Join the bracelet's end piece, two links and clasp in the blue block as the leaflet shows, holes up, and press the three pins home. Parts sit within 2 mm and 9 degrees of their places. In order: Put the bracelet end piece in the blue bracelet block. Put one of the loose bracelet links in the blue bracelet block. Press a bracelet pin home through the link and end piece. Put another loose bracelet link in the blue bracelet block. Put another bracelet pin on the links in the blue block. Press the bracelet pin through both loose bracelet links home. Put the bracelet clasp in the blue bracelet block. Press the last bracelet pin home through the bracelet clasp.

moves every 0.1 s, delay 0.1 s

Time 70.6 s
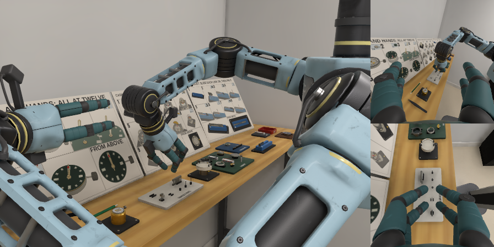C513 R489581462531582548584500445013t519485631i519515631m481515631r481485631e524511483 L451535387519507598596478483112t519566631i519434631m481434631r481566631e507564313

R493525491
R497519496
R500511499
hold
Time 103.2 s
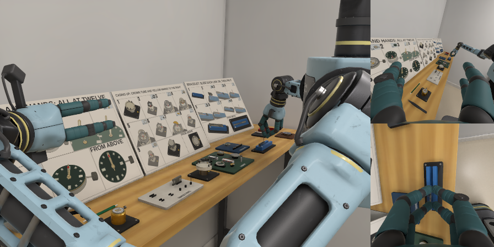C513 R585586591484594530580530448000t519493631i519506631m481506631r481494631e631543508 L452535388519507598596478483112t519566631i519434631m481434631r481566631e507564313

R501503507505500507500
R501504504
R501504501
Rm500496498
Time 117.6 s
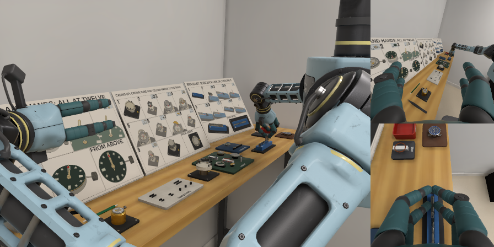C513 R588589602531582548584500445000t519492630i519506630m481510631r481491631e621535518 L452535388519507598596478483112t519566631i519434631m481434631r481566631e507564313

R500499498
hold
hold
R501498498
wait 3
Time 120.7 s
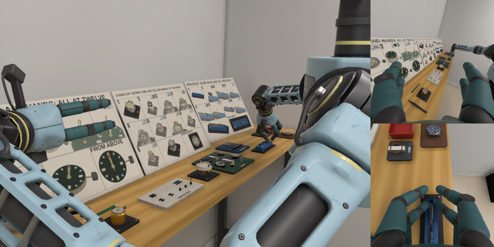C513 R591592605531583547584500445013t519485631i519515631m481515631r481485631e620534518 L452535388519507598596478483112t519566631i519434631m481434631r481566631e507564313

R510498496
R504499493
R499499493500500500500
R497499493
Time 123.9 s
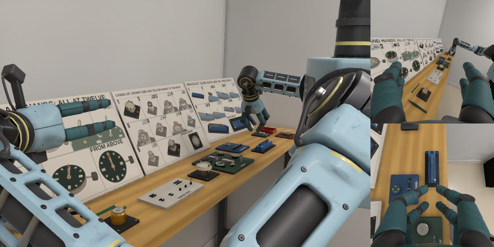C513 R564575564525588540584501446013t519485631i519515631m481515631r481485631e621535518 L452535388519507598596478483112t519566631i519434631m481434631r481566631e507564313

R458501445494500503500
R458501444494500503500
R458500444495500503500
R458500444495500503500
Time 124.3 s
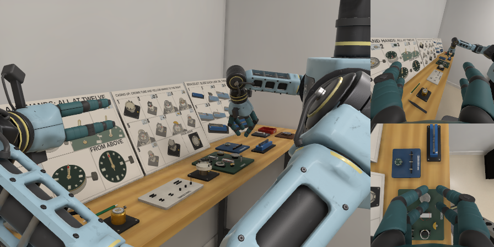C513 R549575545523591536584500446013t519485631i519515631m481515631r481485631e612530523 L452535388519507598596478483112t519566631i519434631m481434631r481566631e507564313

R458500445495500503500
R458500445495500503500
R458500445495500503500
R458501444495500503500e447476506
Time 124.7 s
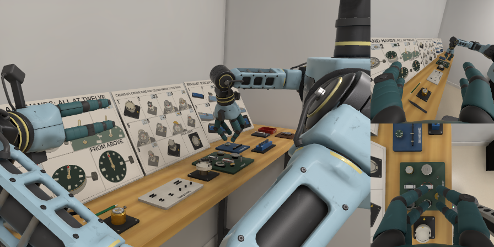C513 R535575526520593532584501446013t519485631i519515631m481515631r481485631e596524527 L452535388519507598596478483112t519566631i519434631m481434631r481566631e507564313

R458501445494501503500
R459502446495501503500
R461504448495500503500
R463509451495500503500
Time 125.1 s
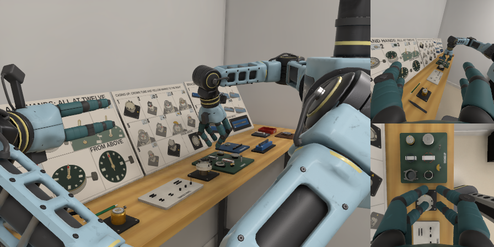C513 R521576508518595527584500446013t519485631i519515631m481515631r481485631e577516526 L452535388519507598596478483112t519566631i519434631m481434631r481566631e507564313

R466515455495500503500e453491489
R472522462496500503500
R478528469
R485531479498500502500
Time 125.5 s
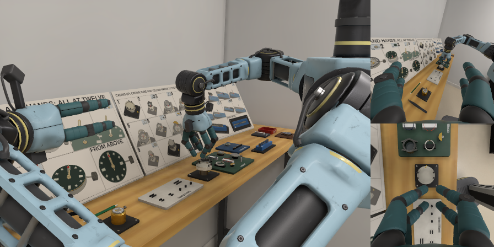C513 R511580494516596524584500446013t519485631i519515631m481515631r481485631e565514523 L451535387519507598596478483112t519566631i519434631m481434631r481566631e507564313

R491531486498500502500
R496525493
R499517497
hold
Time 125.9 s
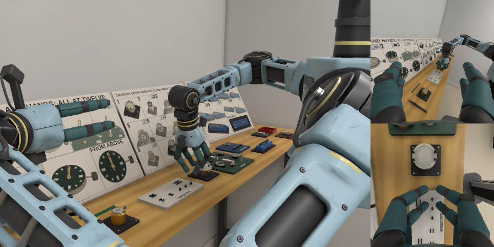C513 R506590488514596522584500446013t519485631i519515631m481515631r481485631e557517520 L451535387519507598596478483112t519566631i519434631m481434631r481566631e507564313

R501503500
R501501500
hold
hold
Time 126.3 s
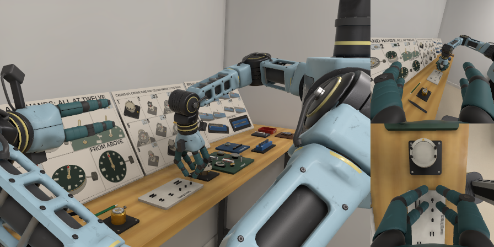C513 R506593488514597522584500446013t519485631i519515631m481515631r481485631e557518520 L452535387519507598596478483112t519566631i519434631m481434631r481566631e507564313

hold
hold
hold
R501500501
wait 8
R502504500
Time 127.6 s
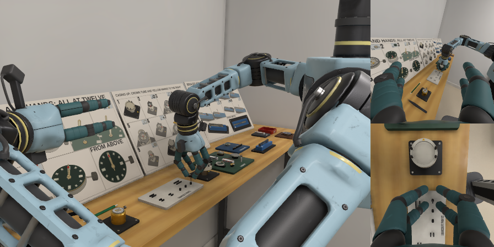C513 R506593488514597522584500446013t519485631i519515631m481515631r481485631e557518521 L452535387519507598596478483112t519566631i519434631m481434631r481566631e507564313

R502508500
R502510500
R501509500
R501506500
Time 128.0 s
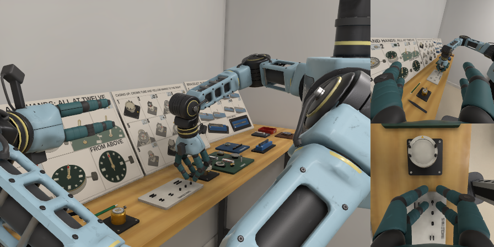C513 R506596488514597522584500446013t519485631i519515631m481515631r481485631e557519520 L452535387519507598596478483112t519566631i519434631m481434631r481566631e507564313

hold
hold
hold
Rm500493500r500507500
hold
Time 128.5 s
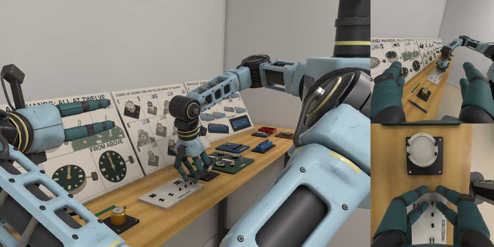C513 R506597488514597522584500446013t519485631i519515631m481514631r481486631e557519520 L452535387519507598596478483112t519566631i519434631m481434631r481566631e507564313

hold
hold
hold
hold
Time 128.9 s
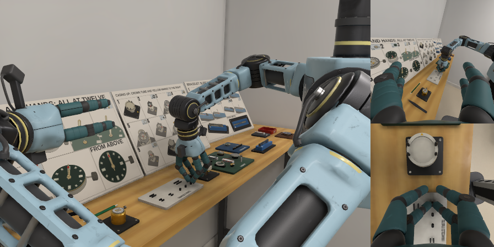C513 R506597488514597522584500446013t519485631i519515631m481508631r481491632e557519520 L452535387519507598596478483112t519566631i519434631m481434631r481566631e507564313

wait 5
R501498500
R501496500
R501494500
R501492500
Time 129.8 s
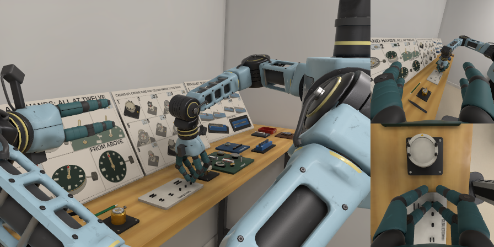C513 R506596488514597522584500446013t519485631i519515631m481508631r481491632e557519521 L452535387519507598596478483112t519566631i519434631m481434631r481566631e507564313

R501488499
R501485499
R501485500
R501487500
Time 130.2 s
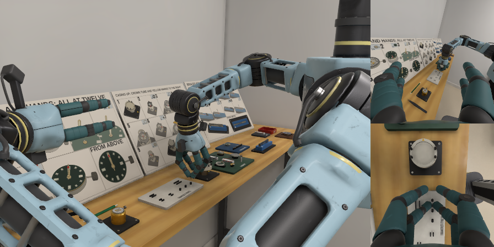C513 R506591488514597522584500446013t519485631i519515631m481508631r481491632e558517521 L452535387519507598596478483112t519566631i519434631m481434631r481566631e507564313

hold
hold
R501499500
hold
hold
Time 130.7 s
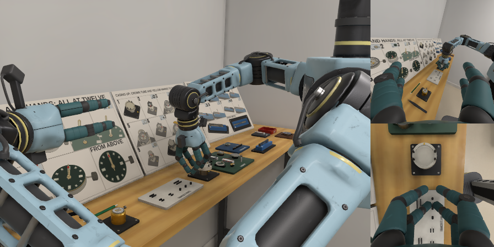C513 R506589488514597522584500446013t519485631i519515631m481508631r481491632e558517521 L452535387519507598596478483112t519566631i519434631m481434631r481566631e507564313

R502494500
R503488502
R507478508
R513471516
R524470530
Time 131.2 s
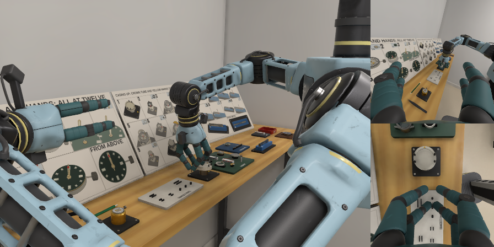C513 R507585490513597522584500446013t519485631i519515631m481508631r481491632e562515522 L451535387519507598596478483112t519566631i519434631m481434631r481566631e507564313

R533474541
R540483550
R542490554
R543496556
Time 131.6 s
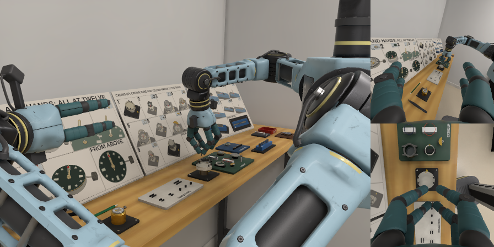C513 R518576504513597521584501446013t519485631i519515631m481508631r481491632e582518527 L452535387519507598596478483112t519566631i519434631m481434631r481566631e507564313

R544498556
R544499556
R544500556
R544500556
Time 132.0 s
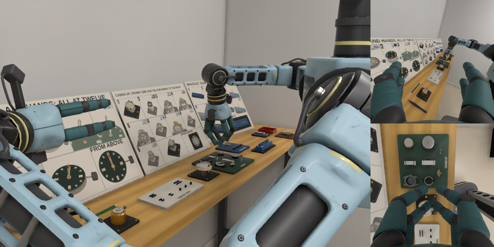C513 R532576523513597521584500446013t519485631i519515631m481508631r481491632e602525526 L452535388519507598596478483112t519566631i519434631m481434631r481566631e507564313

R544500556e538518486
R544500556e535518485
R544500555e527516486
R544500555e523512487
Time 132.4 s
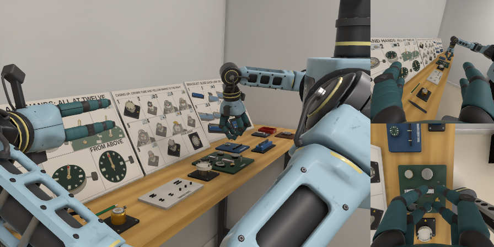C513 R546576543513597521584500446013t519485631i519515631m481508631r481491632e615531521 L452535388519507598596478483112t519566631i519434631m481434631r481566631e507564313

R544500555e518509489
R544500556502501499500
R544499556
R544500555
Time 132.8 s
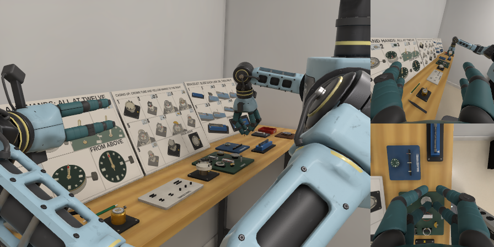C513 R560576563514597520584500445013t519485631i519515631m481508631r481491632e621534518 L452535388519507598596478483112t519566631i519434631m481434631r481566631e507564313

R543501555e502499499
R542504552e498501501
R539507549
R535513544
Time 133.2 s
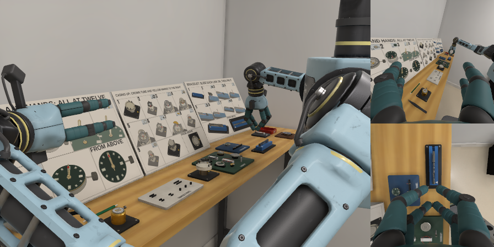C513 R574577582514597520584500445013t519485631i519515631m481508631r481491632e621534518 L452535388519507598596478483112t519566631i519434631m481434631r481566631e507564313

R530518537
R523523528
R516524519
R509521510
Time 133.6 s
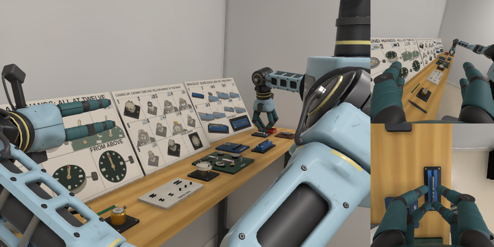C513 R582582593514597520584500445013t519485631i519515631m481508631r481492632e619532519 L452535388519507598596478483112t519566631i519434631m481434631r481566631e507564313

R504515504
hold
R502503499
hold
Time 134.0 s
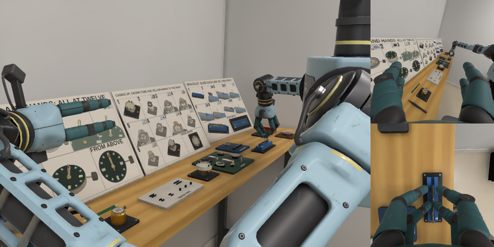C513 R584589596514597521584500445013t519485631i519515631m481508631r481492632e618532520 L452535388519507598596478483112t519566631i519434631m481434631r481566631e507564313

hold
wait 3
R500498498
hold
R500498498
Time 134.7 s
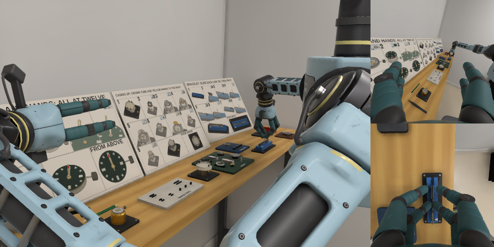C513 R584589596514597522584500445013t519485631i519515631m481508631r481492632e618532520 L452535388519507598596478483112t519566631i519434631m481434631r481566631e507564313

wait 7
R500500499
R500501499
hold
R501501498
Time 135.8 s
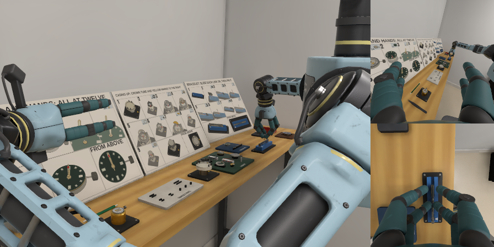C513 R584589596514597522584500445013t519485631i519515631m481508631r481492632e618532520 L452535388519507598596478483112t519566631i519434631m481434631r481566631e507564313

hold
hold
hold
hold
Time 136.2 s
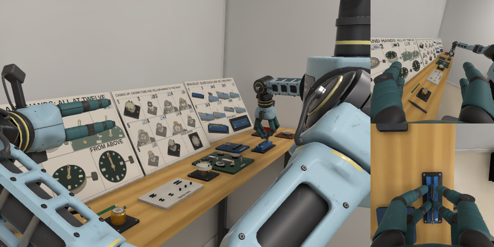C513 R584590596514597522584500445013t519485631i519515631m481508631r481492632e618532520 L452535388519507598596478483112t519566631i519434631m481434631r481566631e507564313

hold
R501498499
R501499499
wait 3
R500500499
R500501499
R500502499500499500500
R501502499e500504499
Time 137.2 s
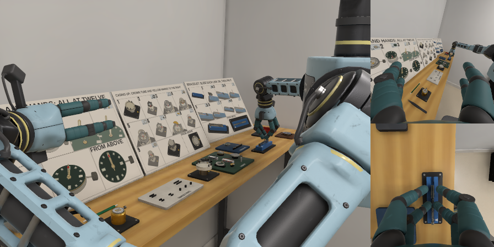C513 R584590596514597522584500445013t519485631i519515631m481508631r481492632e618532520 L452535388519507598596478483112t519566631i519434631m481434631r481566631e507564313

R501502499
hold
hold
hold
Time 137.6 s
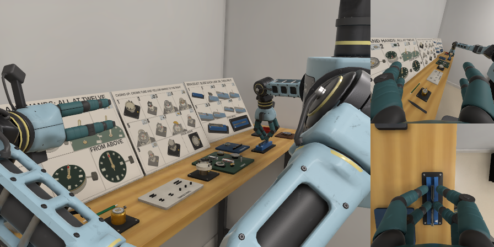C513 R584591596514597522584500446013t519485631i519515631m481508631r481492632e618533520 L452535388519507598596478483112t519566631i519434631m481434631r481566631e507564313

hold
Rm500503500r500498500
hold
Rm500502500
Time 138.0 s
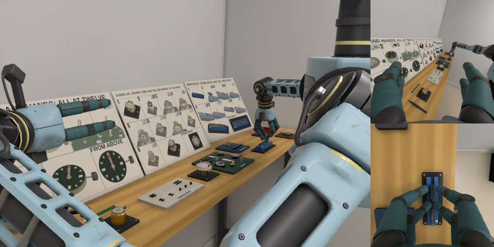C513 R584591596514597522584500446013t519485631i519515631m481510631r481490632e618533520 L452535388519507598596478483112t519566631i519434631m481434631r481566631e507564313

hold
hold
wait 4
R501496499
R501491498
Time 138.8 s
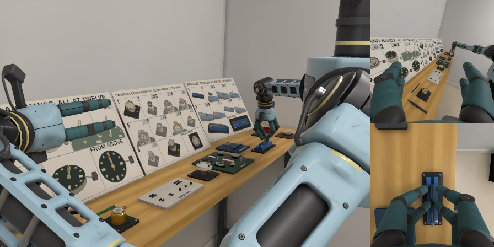C513 R584591596514597522584500446013t519485631i519515631m481511631r481490632e618533520 L452535388519507598596478483112t519566631i519434631m481434631r481566631e507564313

R501487496
R501485493499500501500
R503489483497500502500
R505494473496500503500
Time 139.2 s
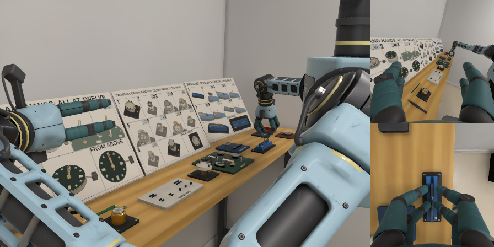C513 R584587595514597521584500446013t519485631i519515631m481511631r481490632e620533519 L452535388519507598596478483112t519566631i519434631m481434631r481566631e507564313

R506498468495500503500
R506500470495500503500
R504500477e512507490
R503500484497500502500e507506494
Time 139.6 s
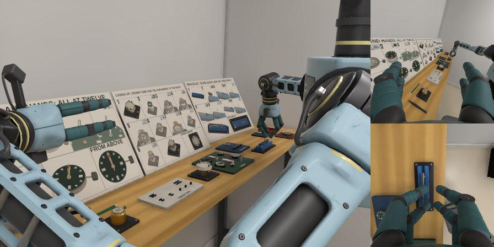C513 R586586585510598517584500446013t519485631i519515631m481511631r481490632e627536514 L452535388519507598596478483112t519566631i519434631m481434631r481566631e507564313

R501500491e503505497
hold
hold
hold
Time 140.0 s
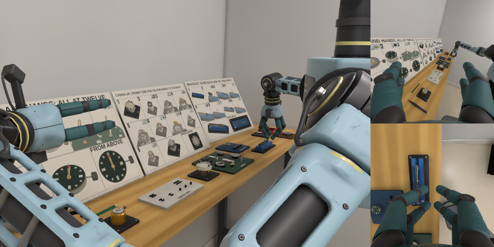C513 R587587582509599515584500446013t519485631i519515631m481511631r481490632e628537513 L452535388519507598596478483112t519566631i519434631m481434631r481566631e507564313

Rt500505500i500495500m500495500r500506500
hold
R501499499t500506500i500495500m500495500
Rt500506500i500495500m500496500r500503499
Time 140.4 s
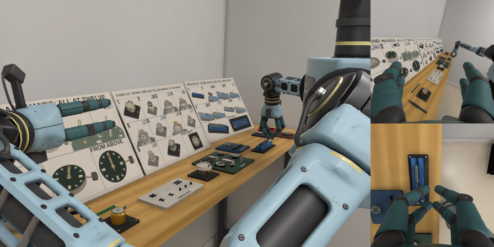C513 R587587582509599514584500446005t519489631i519511631m481508631r481493632e628537513 L452535388519507598596478483112t519566631i519434631m481434631r481566631e507564313

Rt500506500i500495500
Ri500495500
Rt500504498i500495498m500492497r500508497
Rt500505497i500492496m500490495r500510495
Rt500503498i500495497m500493497r500507497
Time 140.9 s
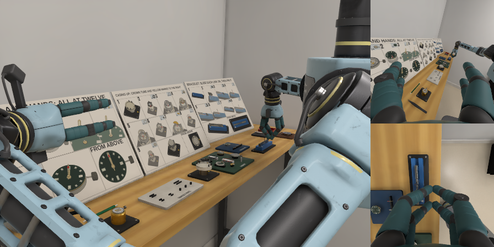C513 R587587582509599514584500446000t519495631i519507631m481506632r481494632e628537513 L452535388519507598596478483112t519566631i519434631m481434631r481566631e507564313

Rt500504499i500495498m500493497r500507497
hold
R503502502t500503499m500494497
R507505505
R513509513500501500500i500495498r500506497
R518511520
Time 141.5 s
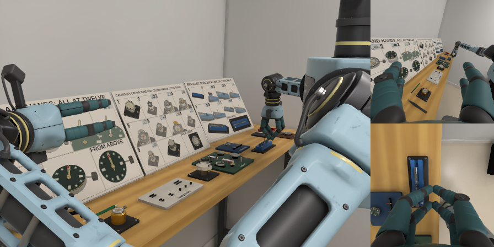C513 R589588584509599514584500446000t519495631i519507631m481506631r481494632e627537513 L452535388519507598596478483112t519566631i519434631m481434631r481566631e507564313

R521509527
R522506531m500495497
R522502534
R519502533
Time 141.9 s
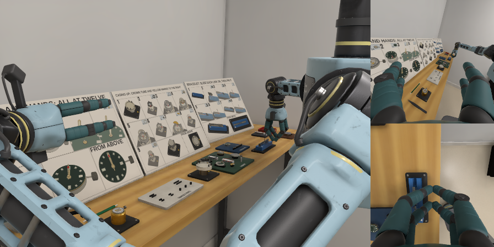C513 R595591595509599513584500445000t519495631i519507631m481506631r481494631e622534517 L452535388519507598596478483112t519566631i519434631m481434631r481566631e507564313

R509503530
R498503525i500496498m500495498r500505498
R489503519t500502499
R486502513
